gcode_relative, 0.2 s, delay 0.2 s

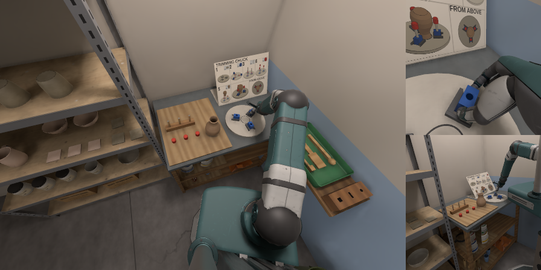R 762 -41 51, 19 31 -93, 85 -52 0, 22, tips 16 21 124, 15 71 125, 7 45 63. Camera 7 185 869, 52 9 -85, 17 -99 0

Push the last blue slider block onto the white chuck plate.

G91 G1 X-0.3 Y0.4 Z0.0 A0.0 B0.0 C0.0 S7.1
M100 (thumb) -1.0 -0.1 0.4
M100 (index) 0.0 -1.6 0.4
M100 (middle) 0.0 0.0 -0.9
